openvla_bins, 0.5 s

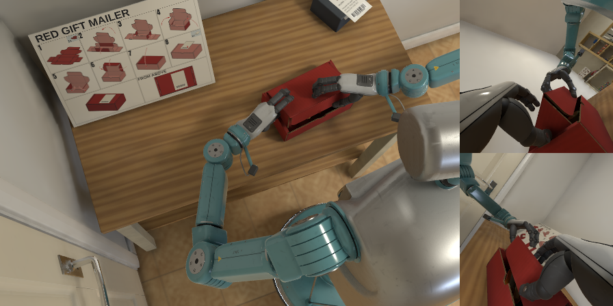R 256 -144 1347, -55 28 78, -82 -34 -46, 56, tips 16 12 125, 21 84 125, 4 82 125. L 138 -122 1345, 59 -37 72, -40 63 66, 51, tips 15 -15 124, 21 -82 126, 4 -81 125. Base. Camera 2139, 1 -29 -96

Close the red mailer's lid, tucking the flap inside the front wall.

137 146 126 120 162 118 145 128 128 128 128 127 128 128 128 128 128 128 128 128 128 128 181 128 131 128 128 128 128 128 128 128 128 128 128
